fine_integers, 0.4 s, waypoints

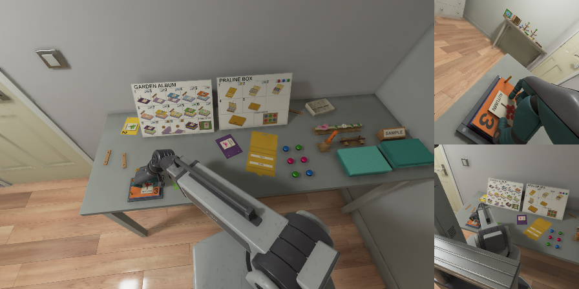R 415 431 20, -3 0 -100, 2 100 0, 20, tips 16 20 106, 17 78 105, 7 33 70, -8 29 64, -17 31 56. Base. Camera 25 164 864, 57 -7 -82, -12 -99 0
41454,43078,2039,-316,-31070,-64,2009,1634,2007,10614,1705,7763,10529,658,3269,6993,-781,2881,6427,-1708,3060,5638,0,0,0

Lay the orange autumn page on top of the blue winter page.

41454,43071,2034,-314,-31075,-48,2435,1566,1673,10726,1617,8107,10783,658,3232,7018,-806,2862,6367,-1653,3061,5731,7,-9,0
